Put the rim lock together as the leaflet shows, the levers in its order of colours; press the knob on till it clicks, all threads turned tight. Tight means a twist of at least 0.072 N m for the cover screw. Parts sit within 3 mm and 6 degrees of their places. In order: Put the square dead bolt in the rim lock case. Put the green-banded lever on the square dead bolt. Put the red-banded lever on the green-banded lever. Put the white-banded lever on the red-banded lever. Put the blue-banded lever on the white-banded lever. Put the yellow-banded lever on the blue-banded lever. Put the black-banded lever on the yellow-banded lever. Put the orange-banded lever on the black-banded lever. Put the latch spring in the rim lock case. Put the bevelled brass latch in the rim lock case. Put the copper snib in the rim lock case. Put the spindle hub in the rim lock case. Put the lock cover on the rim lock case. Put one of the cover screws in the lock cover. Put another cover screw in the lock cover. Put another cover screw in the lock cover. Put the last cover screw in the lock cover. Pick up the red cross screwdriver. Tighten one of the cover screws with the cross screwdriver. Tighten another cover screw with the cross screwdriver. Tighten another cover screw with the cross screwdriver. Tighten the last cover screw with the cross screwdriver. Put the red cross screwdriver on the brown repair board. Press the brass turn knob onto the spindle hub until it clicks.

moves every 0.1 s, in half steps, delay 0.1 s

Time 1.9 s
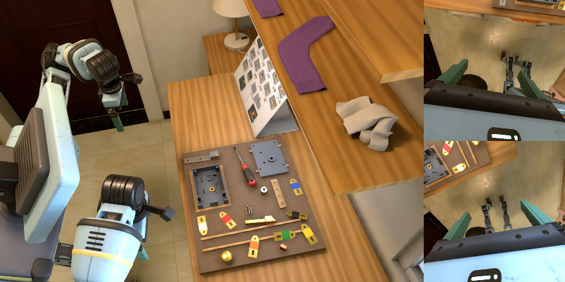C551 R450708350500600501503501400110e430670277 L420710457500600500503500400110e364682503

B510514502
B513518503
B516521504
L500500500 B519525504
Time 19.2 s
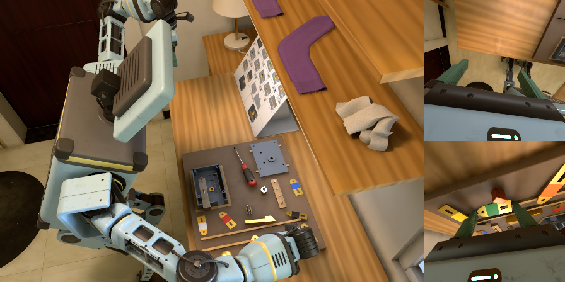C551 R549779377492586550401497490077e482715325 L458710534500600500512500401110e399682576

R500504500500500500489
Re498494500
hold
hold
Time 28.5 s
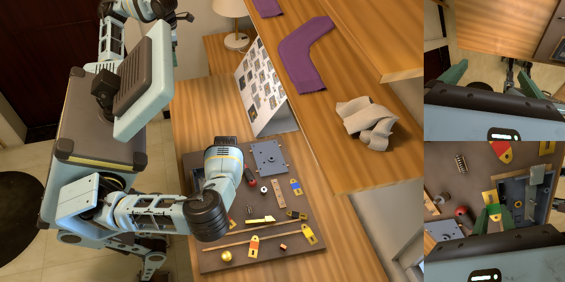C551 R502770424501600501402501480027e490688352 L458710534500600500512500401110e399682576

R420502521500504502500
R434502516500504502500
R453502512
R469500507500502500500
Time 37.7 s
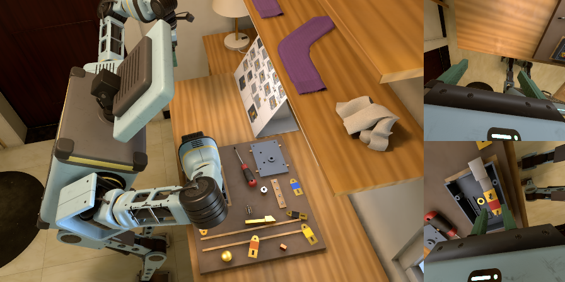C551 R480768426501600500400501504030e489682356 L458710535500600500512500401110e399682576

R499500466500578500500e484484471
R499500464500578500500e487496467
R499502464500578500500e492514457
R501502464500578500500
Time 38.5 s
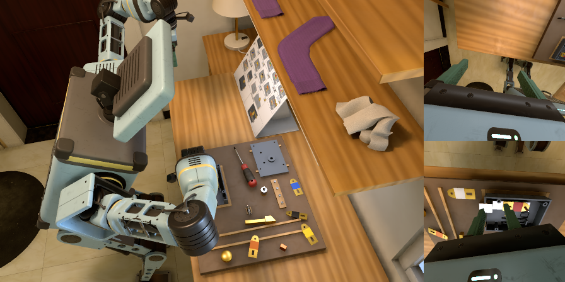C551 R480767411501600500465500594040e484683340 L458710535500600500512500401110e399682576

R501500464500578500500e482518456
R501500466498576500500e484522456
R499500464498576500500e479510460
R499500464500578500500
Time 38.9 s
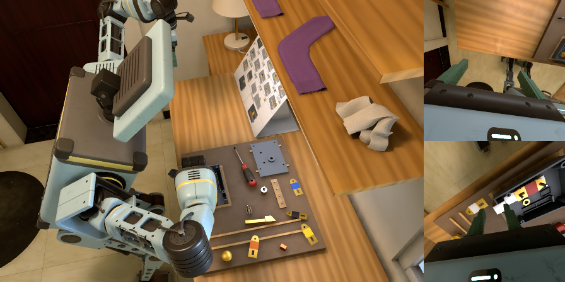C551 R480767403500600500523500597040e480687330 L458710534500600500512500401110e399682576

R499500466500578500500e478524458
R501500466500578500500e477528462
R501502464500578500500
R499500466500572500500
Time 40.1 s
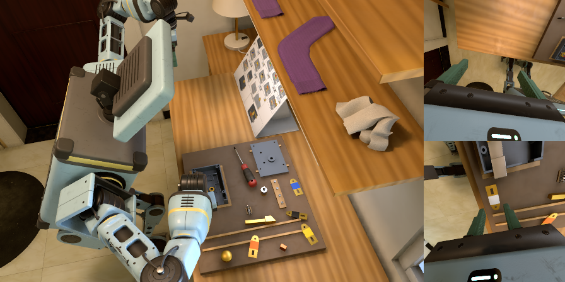C551 R480767388500600500599500517040e468693314 L458710535500600500512500401110e399682576

R500524500
R500548500
R500554498
R500548498
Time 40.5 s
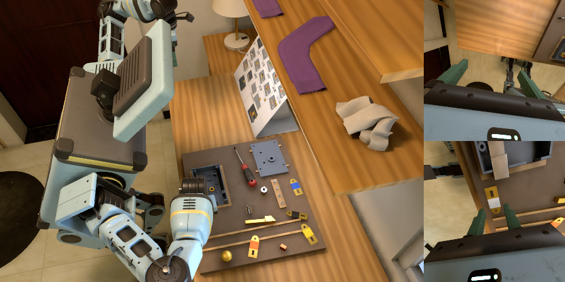C551 R480774388500600500599500517040e470696314 L458710535500600500512500401110e399682576

R500538500
R500526500500502500500
R500512500
hold
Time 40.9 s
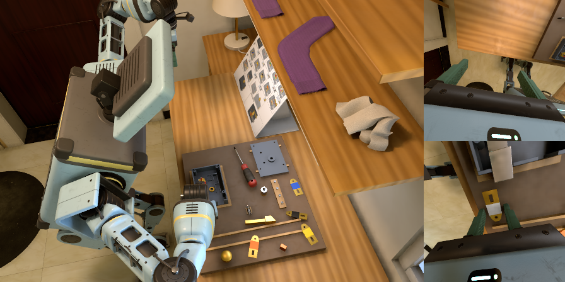C551 R480781388500600500599500517040e472700315 L458710534500600500512500401110e399682576

R500502500500500500483
hold
hold
hold
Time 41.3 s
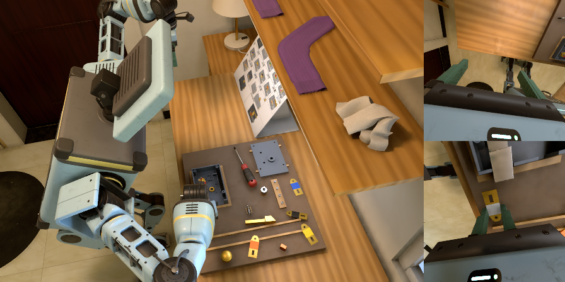C551 R480781388500600500599500517027e472701315 L458710535500600500512500401110e399682576

hold
R500502500500500500495
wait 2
R500478500
R502452502500498500500
R501444508500488500500
R501450516500474500500
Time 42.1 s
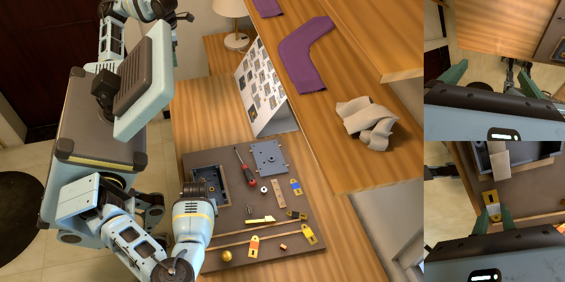C551 R480776388500600500599500517027e471699315 L458710534500600500512500401110e399682576

R500470524500452500500
R500488528500432500500
R499498532500422502500e527490532
R501500534500420500500e529488539
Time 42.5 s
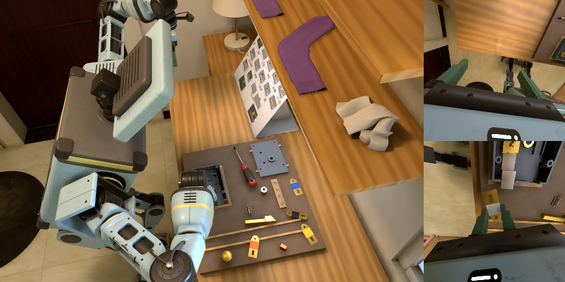C551 R480769392500600500587500550027e473695318 L458710535500600500512500401110e399682576

R501500536500422500500e529492537
R501500536500422500500e527496534
R501502536502422500500e525500536
R499502536502422500500e523500534
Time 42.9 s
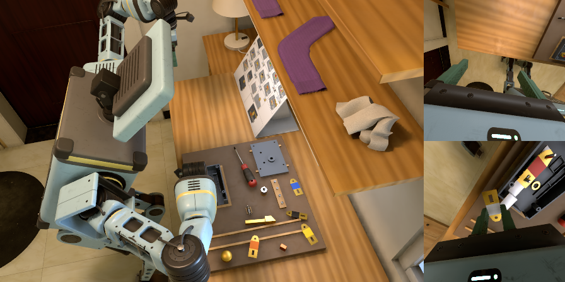C551 R480769400500600500543500590027e480693326 L458710535500600500512500401110e399682576

R499500536500422500500e525502538
R499500536500420500500e523500538
R501500536502420500500e519498538
R501502536502422500500
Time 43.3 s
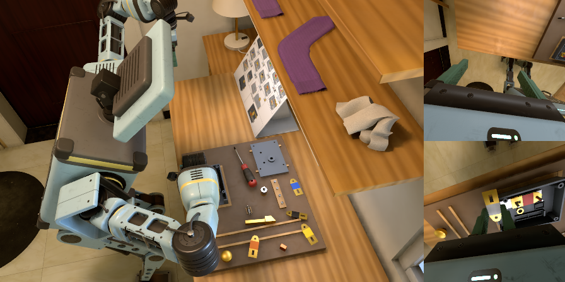C551 R480769408500600500484500599027e485693335 L458710534500600500512500401110e399681576

R501502536500422500500
R501500536500420500500
R501500536500420500500e517502538
R499500536502422500500e515502539
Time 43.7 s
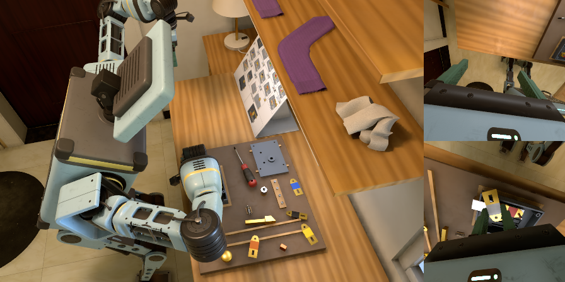C551 R480770416500600500431500573027e489694343 L458710534500600500512500401110e399682576

R499502536502422500500e513502537
R501502536500422500500
R499500532500430500500
R500498526502440500500
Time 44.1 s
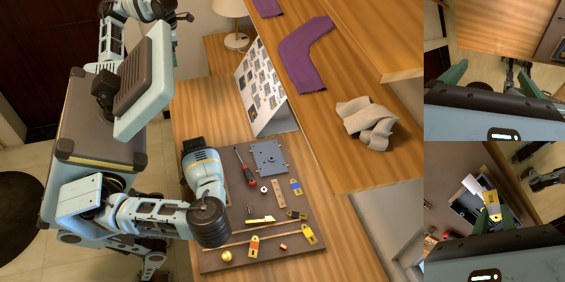C551 R480770424500600500402500521027e492695351 L458710534500600500512500401110e399682576

R500502518500456500500
R501500514500472500500
R499500508500486500500
hold
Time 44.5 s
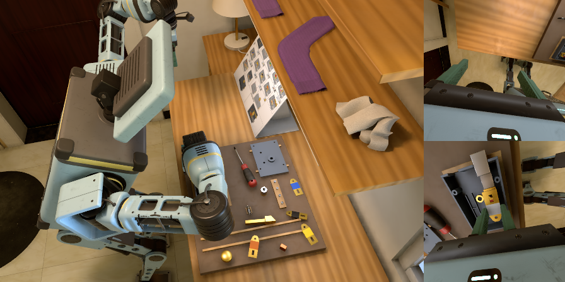C551 R480770429500600500401500487027e494696356 L458710534500600500512500401110e399682576

hold
hold
hold
R502504500500500498500
R502510498502500498500
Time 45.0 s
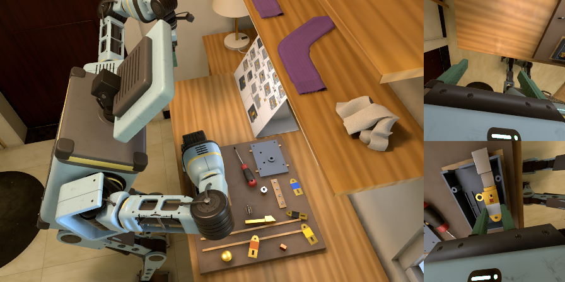C551 R480770429500600500401500485027e494696356 L458710535500600500512500401110e399682576

R500512498
R500514500
R500518502
R500522500
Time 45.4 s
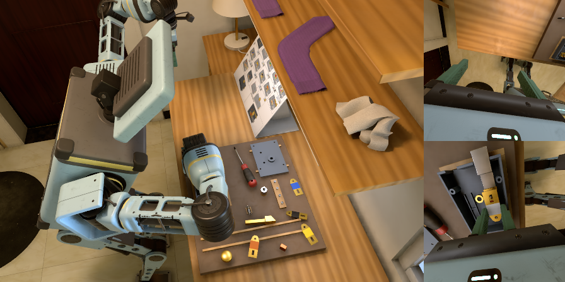C551 R480773429500600501401501485027e494698355 L458710534500600500512500401110e399682576

R500520500
R500516500
R500510500
hold
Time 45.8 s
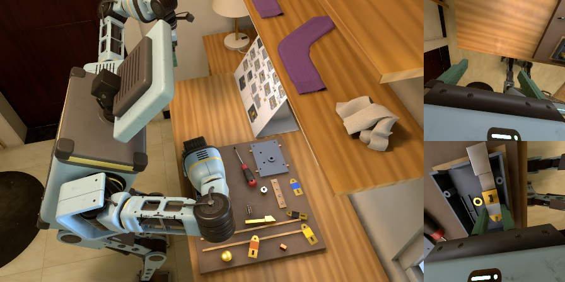C551 R480777429500600501401500485027e495701356 L458710534500600500512500401110e399682576

hold
R500500500500500500510
R500500500500500500503
R500496500e498488502
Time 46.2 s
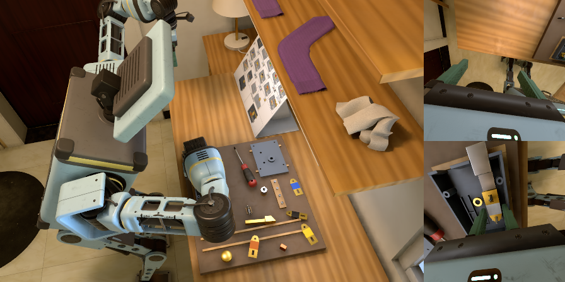C551 R480778429501600501401501485036e495701356 L458710534500600500512500401110e399682576

R498476500
R504454500
R530452499
R558464497500498500500
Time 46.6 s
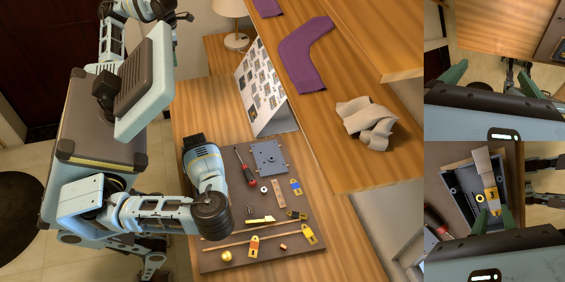C551 R481771429501600501401501485030e494697356 L458710535500600500512500401110e399682576

R581480497500496500500
R595494494498496500510e501506494
R601502495e502506498
R603502495500498500500
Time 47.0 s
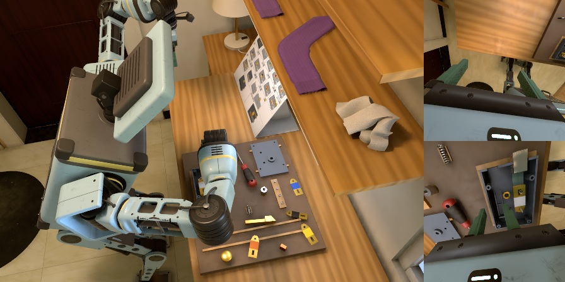C551 R499767428500600501402500482040e493697353 L458709534500600500512500401110e399682576

R601502495
R601500495500496498500
R601500497
R601500497500498500500
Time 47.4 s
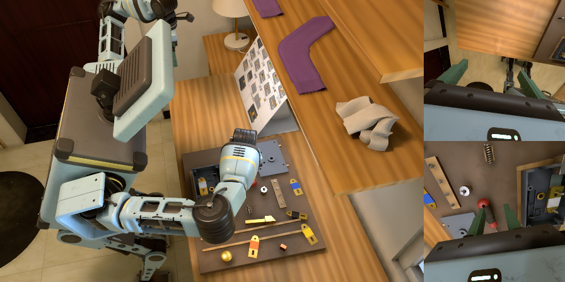C551 R522767427500600501402500480040e495700355 L458710534500600500512500401110e399682576

R603500497500496500500
R601502497
R597500496498498498500
R593500496498498498500
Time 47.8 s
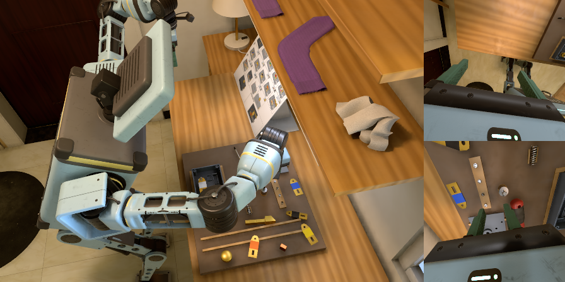C551 R544767426499600501402499478040e497704364 L458710534500600500512500401110e399681576

R584500499
R572500500500498498500
R556498499
R540500499500498498500
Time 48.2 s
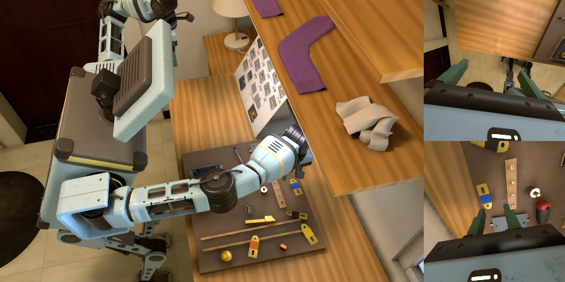C551 R561767426499600501403499477040e498709380 L458710535500600500512500401110e399681576

R524500502
hold
R502500500
hold
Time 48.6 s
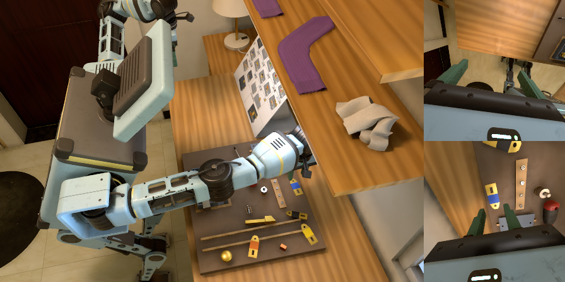C551 R565767426500600501403500476040e496712391 L458710535500600500512500401110e399681576

hold
R500514500
R500538498498500498500
R502554498
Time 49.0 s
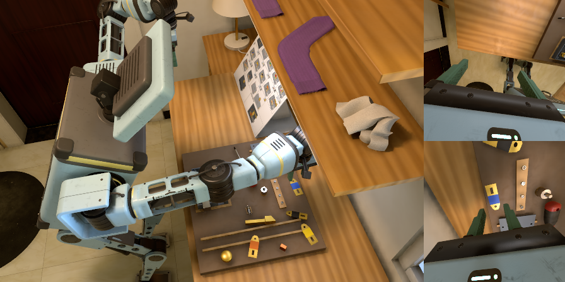C551 R565769426500600501403500476040e497712390 L458710535500600500512500401110e399682576

R502556498
R500544500
R498532500
R500518500500500500500
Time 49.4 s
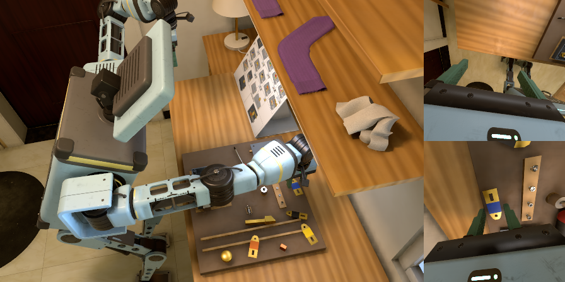C551 R565780425501600500403501476040e497718390 L458710535500600500512500401110e399682576

hold
hold
R500504500500500500483
hold
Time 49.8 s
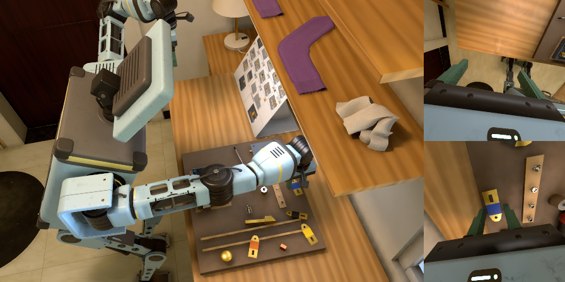C551 R565781425500600500403500477040e496719391 L458710535500600500512500401110e399682576

R502504500
hold
hold
R502504500500500500495
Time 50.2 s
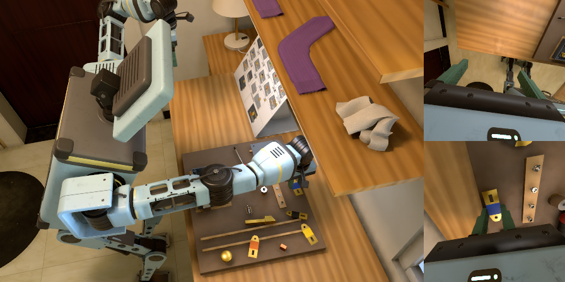C551 R565781425500600500403500477027e496719391 L458710534500600500512500401110e399682576

hold
hold
R500500500
R500478500
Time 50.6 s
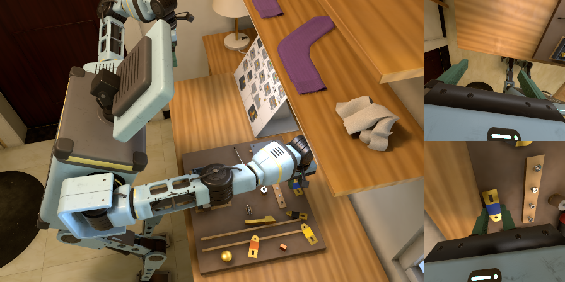C551 R565781425500600500403500476027e496719392 L458710534500600500512500401110e399682576

R498454500
R484444503
R468446503
R452464502500502500500e506456428
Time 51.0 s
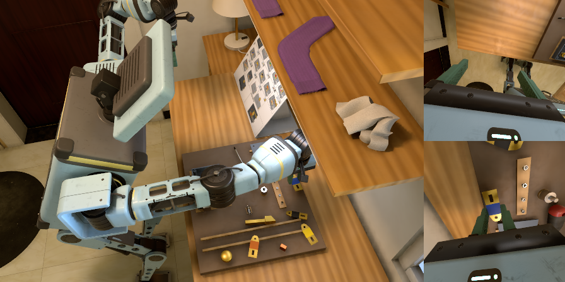C551 R563772426501600500403501476027e497714387 L458710535500600500512500401110e399682576

R438488501
R428500502500502502500
R417502503
R403502506500502502500
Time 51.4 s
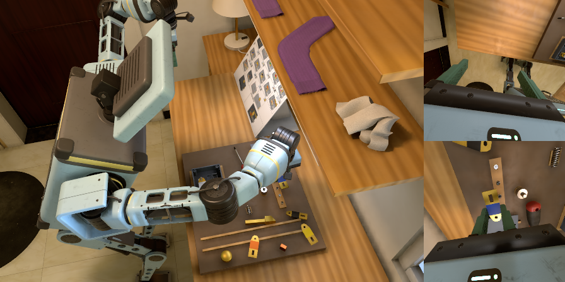C551 R549769426501600500403501478027e498706371 L458710534500600500512500401110e399682576

R395502505502504502500
R393500505e490480453
R395502505500502502500e489478465 Le498498500
R395502507500504500500
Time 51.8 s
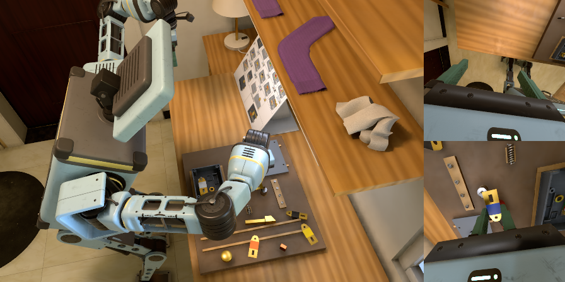C551 R526769427501600500402501480027e496702358 L458709534500600500512500401110e399681576

R393504505
R395500505500502502500
R395502507500502502500
R397502507500504500500e497484506
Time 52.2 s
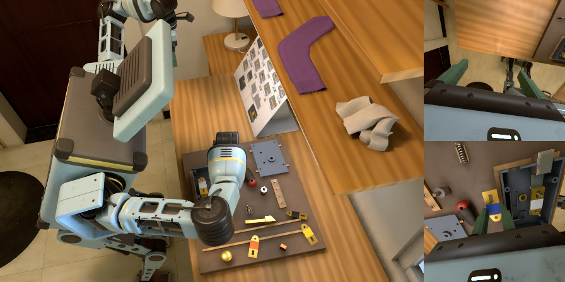C551 R503770428501600500402501482027e494699353 L458710534500600500512500401110e399681576

R405500506
R419500505500502502500
R440502503500502502500
R460502503
